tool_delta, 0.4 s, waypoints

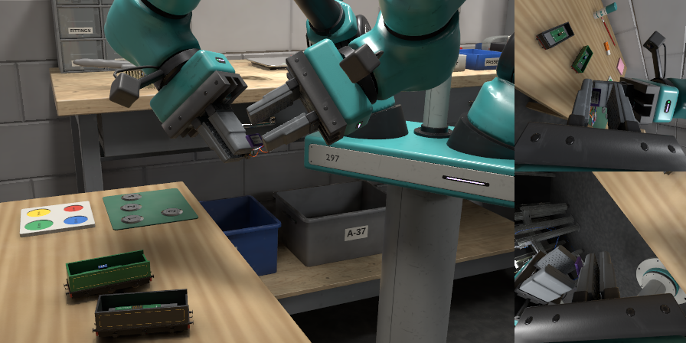R -27 164 608, 56 70 -44, -70 69 21, 5. L 10 135 590, -88 45 -18, -47 -75 46, 23. Camera 329, 0 30 95, 100 0 0

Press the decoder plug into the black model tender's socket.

R502499495497499492495 L512487497496502520529
